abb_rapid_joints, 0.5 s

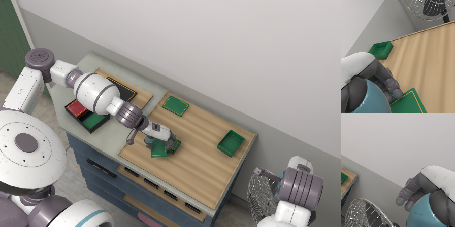R joints 46 95 18 103 94 -88 14, 565 -591 1318, 0 0 -100, 100 0 0, 76, tips 22 10 153, 30 107 155, 6 106 155. L joints 115 35 -93 123 57 -61 47, 600 -81 955, 2 2 -100, -66 75 0, 49, tips 21 -23 153, 30 -90 155, 6 -94 155. Torso joints 429. Base. Camera 6 -549 2267, 47 33 -81, 61 -79 3
T_ROB_R: MoveAbsJ [45.6,94.7,18.1,103.1,93.9,-87.6,14.5], vmax, fine, tool0;
T_ROB_R: g_MoveTo 75.9;
T_ROB_R: Set_thumb [21.5,10.1,153.3];
T_ROB_R: Set_index [29.7,106.5,154.7];
T_ROB_R: Set_middle [6.0,106.2,154.5];
T_ROB_L: MoveAbsJ [114.6,34.9,-93.5,122.9,57.3,-60.5,46.8], vmax, fine, tool0;
T_ROB_L: g_MoveTo 48.5;
T_ROB_L: Set_thumb [21.1,-22.9,153.5];
T_ROB_L: Set_index [29.6,-90.1,154.5];
T_ROB_L: Set_middle [5.6,-93.7,154.7];
Set_torso [429.1];
Set_base [0.0,0.0,0.0];

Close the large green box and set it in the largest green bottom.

T_ROB_R: MoveAbsJ [45.7,94.6,18.1,103.1,93.8,-87.7,14.5], vmax, fine, tool0;
T_ROB_R: g_MoveTo 76.0;
T_ROB_R: Set_thumb [21.7,9.7,153.3];
T_ROB_R: Set_index [29.7,106.3,155.0];
T_ROB_R: Set_middle [5.9,105.9,154.5];
T_ROB_L: MoveAbsJ [113.6,31.2,-92.3,121.5,49.6,-73.5,67.2], vmax, fine, tool0;
T_ROB_L: g_MoveTo 34.0;
T_ROB_L: Set_thumb [22.2,-37.0,151.2];
T_ROB_L: Set_index [29.6,-81.9,153.1];
T_ROB_L: Set_middle [6.0,-87.3,153.3];
